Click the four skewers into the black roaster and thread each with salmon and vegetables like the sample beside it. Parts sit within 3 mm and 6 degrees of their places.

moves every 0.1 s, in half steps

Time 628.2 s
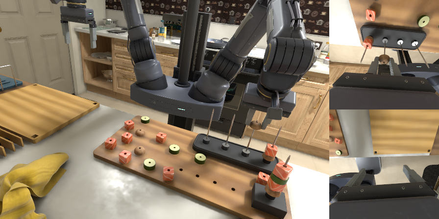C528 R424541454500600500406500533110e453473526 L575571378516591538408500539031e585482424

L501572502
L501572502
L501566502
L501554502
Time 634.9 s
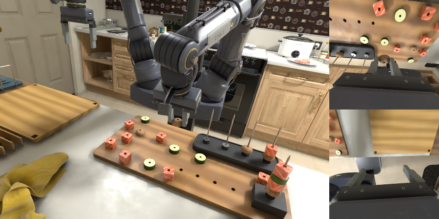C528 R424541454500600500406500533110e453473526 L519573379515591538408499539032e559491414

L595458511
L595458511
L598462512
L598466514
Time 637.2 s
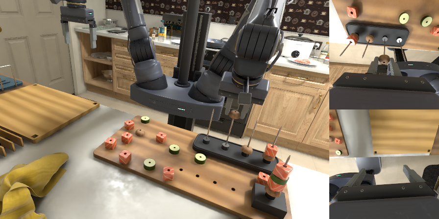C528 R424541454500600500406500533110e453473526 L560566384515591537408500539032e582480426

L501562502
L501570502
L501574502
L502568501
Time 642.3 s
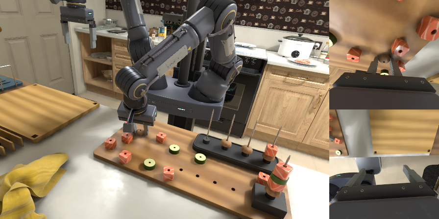C528 R424541454500600500406500533110e453473526 L491599400508591540402500519033e539501413

hold
hold
hold
hold
L504484501
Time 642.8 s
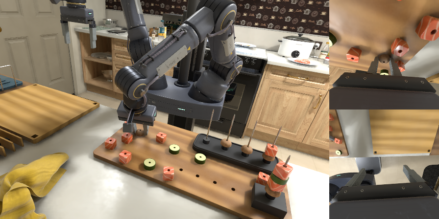C528 R424541454500600500406500533110e453473526 L491599400508591540402501519031e539501413

L510464499
L526438496499502502500
L544422495501504502500
L562420492500506500500
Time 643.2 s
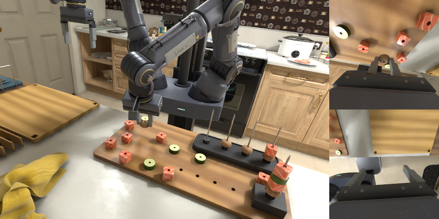C528 R424541454500600500406500533110e453473526 L496587399508591540402500521031e546494416

L576428487500508500500
L585432485500510500500
L592438485500510500500
L593446484499510498500
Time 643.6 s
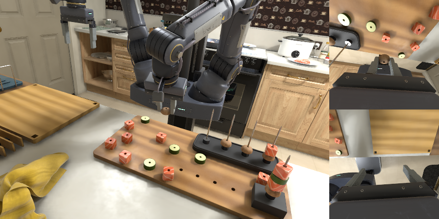C528 R424541454500600500406500533110e453473526 L513572396510592539404499527031e559485421

L595450484501510498500
L598452485502510499500
L598456485500510500500
L590466485499510498500
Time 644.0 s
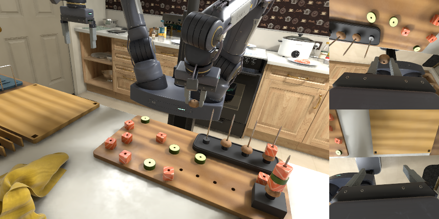C528 R424541454500600500406500533110e453473526 L534562392513592538406499534031e572480427

L579476486500510500500
L554494492
L530508497499504498500
L513510500499502498500
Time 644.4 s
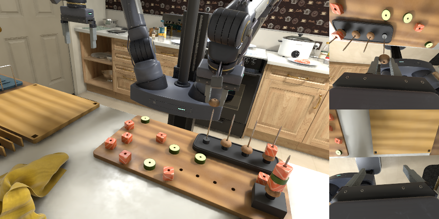C528 R424541454500600500406500533110e452473526 L546560390515592537408500539031e578478429

hold
hold
hold
L498506501
L498514501
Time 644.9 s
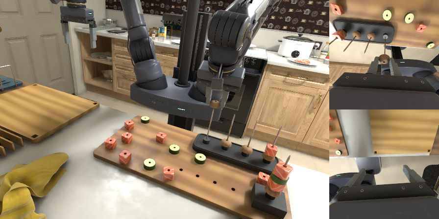C528 R424541454500600500406500533110e453473526 L546561390516592537408500539031e578478429

L501524502
L502532501
L501548502
L500562500
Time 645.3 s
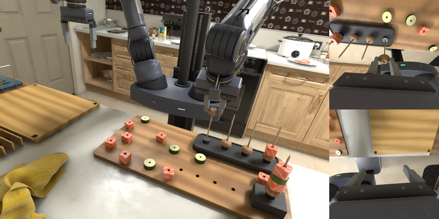C528 R424541454500600500406500533110e453473526 L546569390516591537408500539031e576480426

L502574501
L502574501
L501566502
L501556502
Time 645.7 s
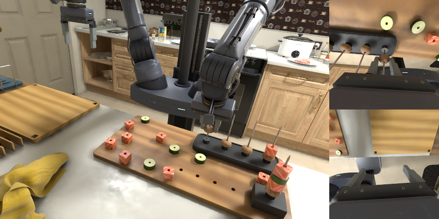C528 R424541454500600500406500533110e453473526 L546585390516591537408500539031e573485420

L501540502
L501524502500500500512
L501510502
hold
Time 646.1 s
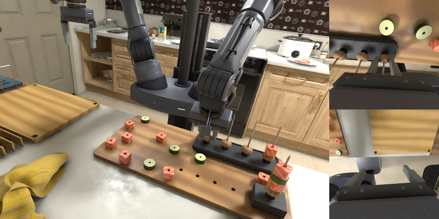C528 R424541454500600500406500533110e453473526 L546591390516591538408500539031e572487417

hold
hold
hold
hold
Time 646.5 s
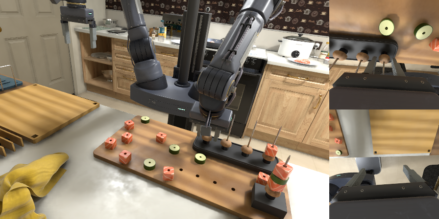C528 R424541454500600500406500533110e453473526 L546591390516591537408500539043e572487417

hold
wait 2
L497490489500502500500
L493482477500506500500
L489478470500516500500
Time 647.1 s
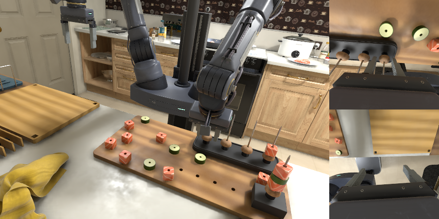C528 R424541454500600500406500533110e453473526 L545589387517591537409500541043e571488416

L491478469500526500490
L503484470500534500500
L516490470500536500500
L527496471500536500500
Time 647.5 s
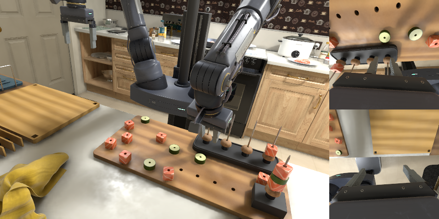C528 R424541454500600500406500533110e453473526 L545586380525591533420500561033e569489415

L531498472500538500500
L536498472498538501500
L537500472498538501500
L538502474500536500500
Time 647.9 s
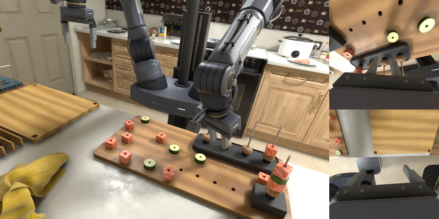C528 R424541454500600500406500533110e453473526 L552586374533591524441500581033e571489414

L537502472500536500500
L539500471500536500500
L542500473500536500500
L540502473498538501500
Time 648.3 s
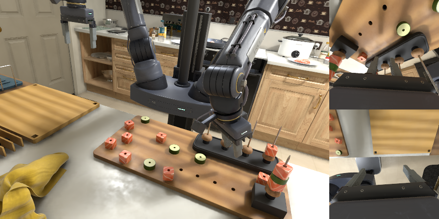C528 R424541454500600500406500533110e453473526 L561586367538591515465500594033e574489414

L538504474498538501500
L538504474500536500500
L537502472500536500500
L536504474500536500500
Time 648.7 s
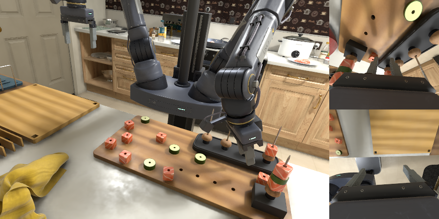C528 R424541454500600500406500533110e453473526 L569587361540591504492500600033e578489415

L534504475500538500500
L530504476498538501500
L529504479498536501500
L526506482500536500500
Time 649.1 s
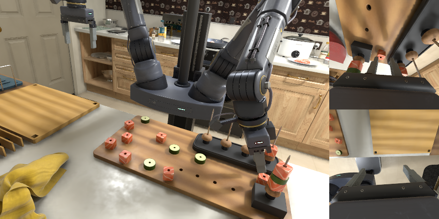C528 R424541454500600500406500533110e453473526 L576588356539592492520500598033e583488416

L522508483500536500500
L515508487498534501500
L510506491498530501500
L505506496500522500500
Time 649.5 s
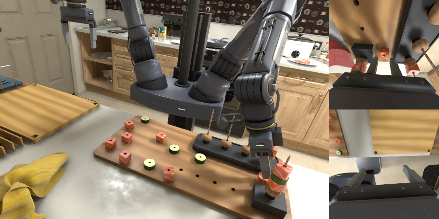C528 R424541454500600500406500533110e453473526 L579590352536592482544500590033e586488417

L502504499500514500500
Le508502500
hold
L502498501
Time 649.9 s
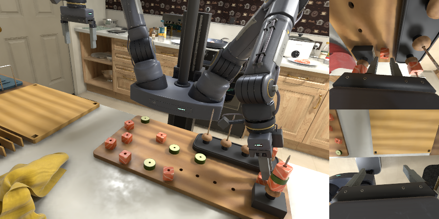C528 R424541454500600500406500533110e453473526 L579591352535592480550500587033e588488418

hold
hold
hold
L501514502
L501530502
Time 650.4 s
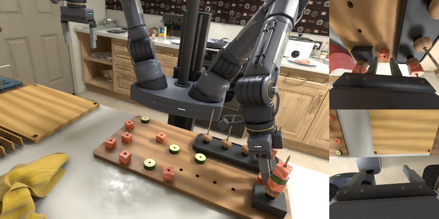C528 R424541454500600500406500533110e453473526 L580593352535592480550500587033e588488417

L501534502
L501524502
L501512502
hold
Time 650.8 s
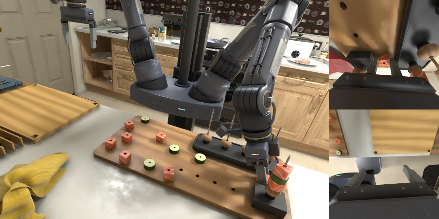C528 R424541454500600500406500533110e453473526 L580598352535592480550500587033e587491414

hold
L501498502499500498497
L501498502499500498496
hold
L501498502501500502497
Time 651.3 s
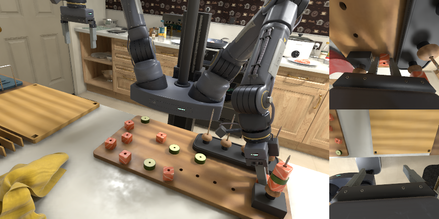C528 R424541454500600500406500533110e453473526 L580598352536591480550500587029e586491414

hold
L501498502498500501500
hold
hold
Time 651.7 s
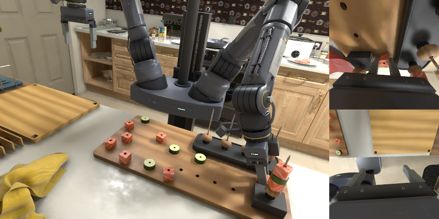C528 R424541454500600500406500533110e453473526 L579598352535591479550501587027e586490414

hold
L497482505502494499500
L492464509502488499500
L486442515500478500500
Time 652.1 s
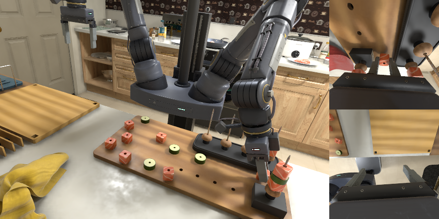C528 R424541454500600500406500533110e453473526 L578593353537591483544500590027e586489416

L483428520500466500500
L483430520500462500500
L487438519500462500500
L491446519500462500500
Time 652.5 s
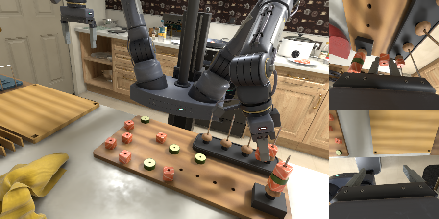C528 R424541454500600500406500533110e453473526 L575578357540591493517500599027e584485420

L493454519500462500500
L496460520500460500500
L495462518499460498500
L497466518499460498500
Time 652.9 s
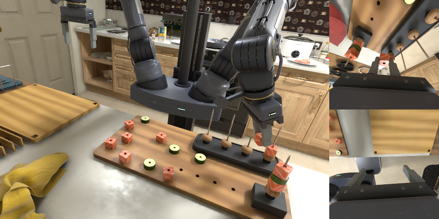C528 R424541454500600500406500533110e453473526 L573569361541591505487500599027e583483422

L499472517500460500500
L500476519500462500500
L500478519500462500500
L500478519500462500500
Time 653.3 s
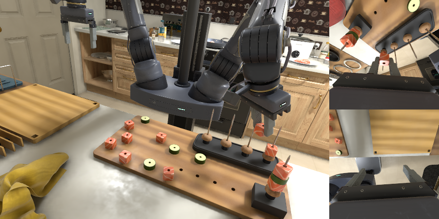C528 R424541454500600500406500533110e453473526 L573564365537591516459501591027e582483422

L501480518500460500500
L501482518500462500500
L502484520502462499500
L502484520501462502500
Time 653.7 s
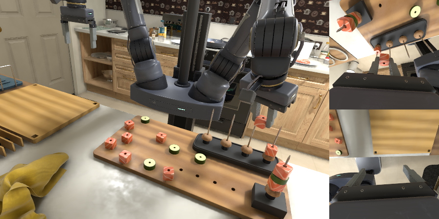C528 R424541454500600500406500533110e453473526 L573561368531591527434500575027e582483422

L503486522501460502500
L504490526500460500500
L504494526500462500500
L504496528500464500500
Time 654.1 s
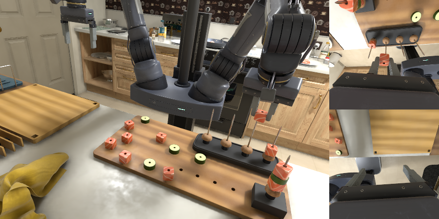C528 R424541454500600500406500533110e453473526 L574559374522591534415500553027e584482424

L506500525502468499500
L506502519500478500500
L504502513500486500500
L503500510
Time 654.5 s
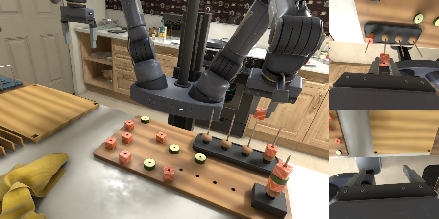C528 R424541454500600500406500533110e453473526 L574560377516591538408500539027e585481426

L501500504500498500500
hold
hold
L501506504
L501512504
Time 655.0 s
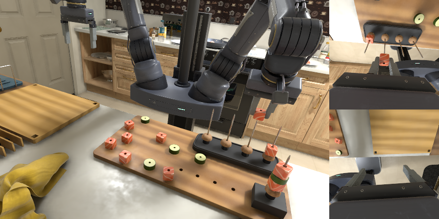C528 R424541454500600500406500533110e453473526 L574561377516591538408500539027e585481426

L501520504
L501528502
L501542502
L501554502
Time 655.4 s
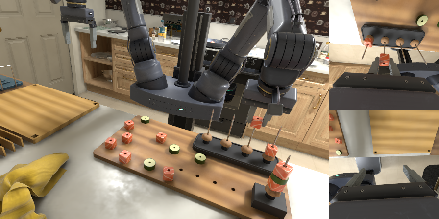C528 R424541454500600500406500533110e453473526 L574568378516591538408500539027e585482424

L501562502
L501562502
L501558502
L502548501
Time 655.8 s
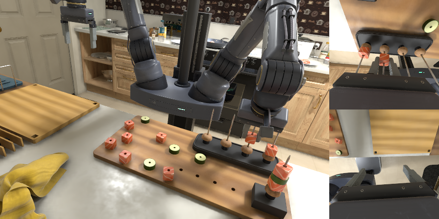C528 R424541454500600500406500533110e453473526 L575582378516591538408500539027e584485419

L501534502
L501520502498500501512
L501508502
hold
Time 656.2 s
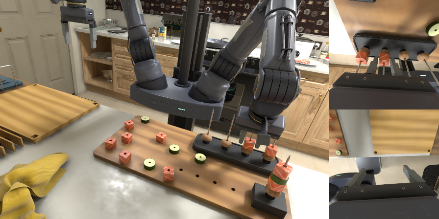C528 R424541454500600500406500533110e453473526 L575586378516591537408500539039e583487417

hold
hold
hold
L495486491
L490474480
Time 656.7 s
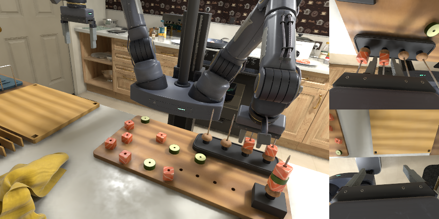C528 R424541454500600500406500533110e453473526 L574585377516591537408500539039e583487417

L484464469
L478462469
L455472484500502500500
L432486502500504500500
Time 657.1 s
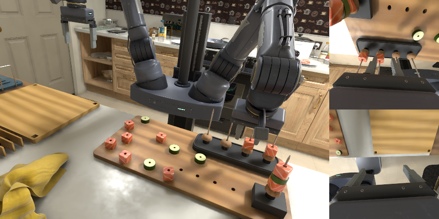C528 R424541454500600500406500533110e453473526 L566578371516591537408500540039e580488416

L414500520500506500500
L405510531500506500500
L403516538500506500500
L403516540500504500500
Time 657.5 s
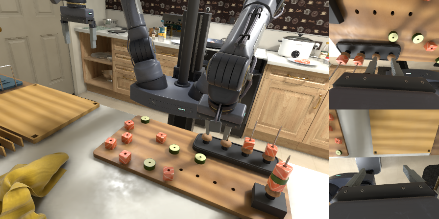C528 R424541454500600500406500533110e453473526 L546580377518591536410500544039e571488415

L402518540501506502500
L403520540501506502500
L406524541500506500500
L406524541
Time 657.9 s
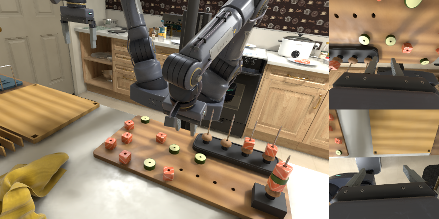C528 R424541454500600500406500533110e453473526 L524585386520591536412500548039e560491414

L412524539501504502500
L426524533501506502500
L450522521
L472518513
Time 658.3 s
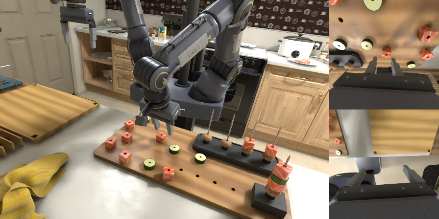C528 R424541454500600500406500533110e453473526 L510590392521591536414500550039e550495414

L487510506
hold
L502498501
hold
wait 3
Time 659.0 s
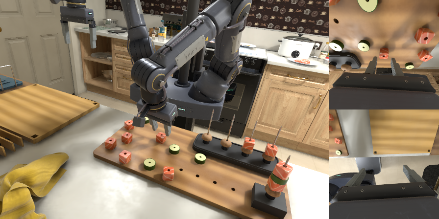C528 R424541454500600500406500533110e453473526 L509591392520591536414500550039e548496413

L504498501
hold
hold
hold
L502514501
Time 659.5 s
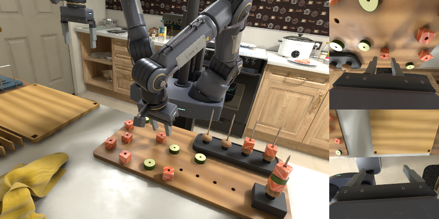C528 R424541454500600500406500533110e453473526 L509591392520591536414500550039e549496413

L502530501498500501497
L502532501
L502524501
L502514501500500500496
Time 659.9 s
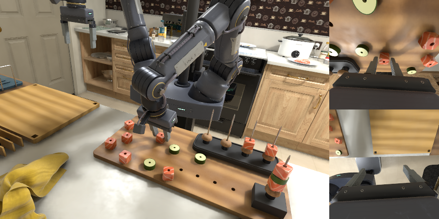C528 R424541454500600500406500533110e453473526 L509597392520591535414500550036e547498412

hold
L502498499500500500497
hold
L502498501500500500497
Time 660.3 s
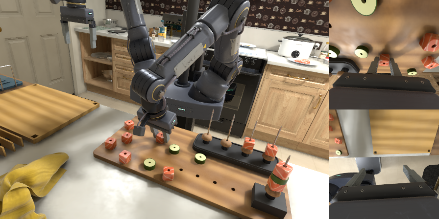C528 R424541454500600500406500533110e453473526 L509598392520591535414500550032e547499412

hold
L502498501500500500497
hold
hold
hold
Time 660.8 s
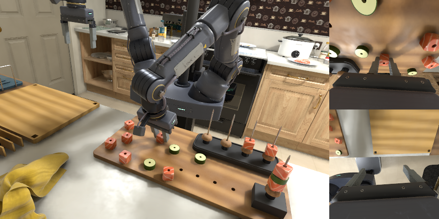C528 R424541454500600500406500533110e453473526 L509598392521591535414500550027e547498412

L501500502
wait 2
L506484500
L513466496
L530444489498498501500
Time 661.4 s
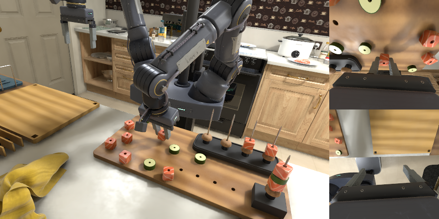C528 R424541454500600500406500533110e453473526 L511593391520591535413500550027e548497413

L549430481500496500500
L565422474500494500500
L572426470500494500500
L576430468500494500500
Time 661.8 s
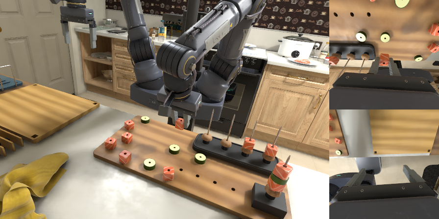C528 R424541454500600500406500533110e453473526 L525577385519592536411500546027e559489416

L580432467500494500500
L579438472500494500500
L582440473500494500500
L587444478500494500500
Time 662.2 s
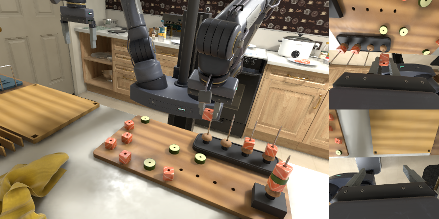C528 R424541454500600500406500533110e453473526 L542563379517592536409500542027e570484420

L589452490500494500500
L584468508
L568490525501496498500
L547504530
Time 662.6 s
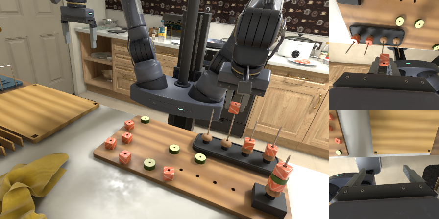C528 R424541454500600500406500533110e453473526 L559558381516591537408500539027e579480426

L525508526
L508506514
L502502506
hold
hold
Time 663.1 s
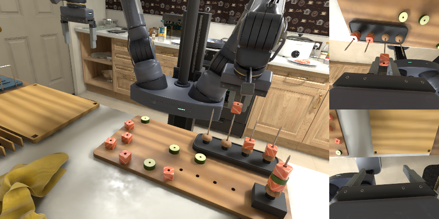C528 R424541454500600500406500533110e453473526 L560560383516591538408500539027e582479428

hold
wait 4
L501506502
L501514502499500502500
L501520502
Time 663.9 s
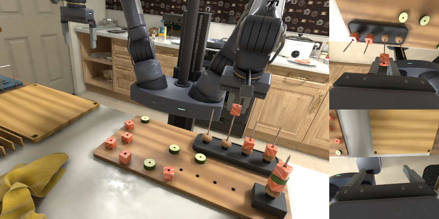C528 R424541454500600500406500533110e453473526 L560562384515592537408500539027e582479428

L501524502
L501538502
L501552502
L500562500
